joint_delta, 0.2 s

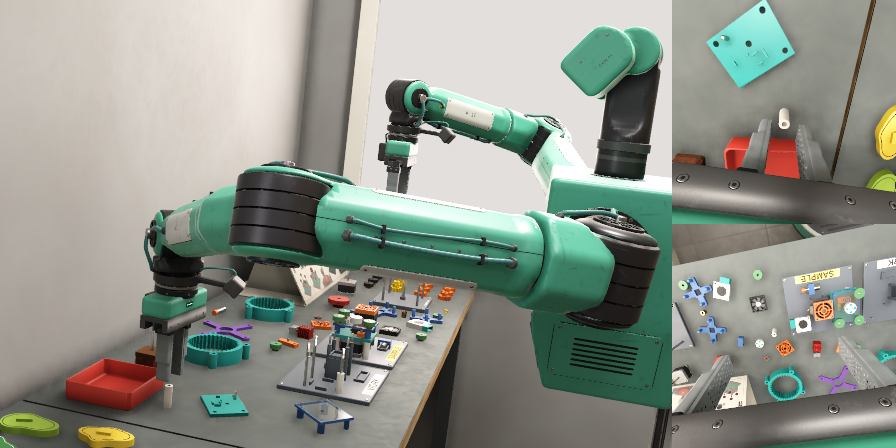R joints 144 70 -122 118 -66 99 -134, 441 -373 291, 0 0 -100, 0 100 0, 110. L joints 98 30 -109 85 98 -75 46, 661 165 56, 0 0 -100, 11 99 0, 26. Torso joints 558. Base. Camera 156 1282 493, 23 -96 -15, -96 -25 10

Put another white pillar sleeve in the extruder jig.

L479497497493485516500500 B500500500
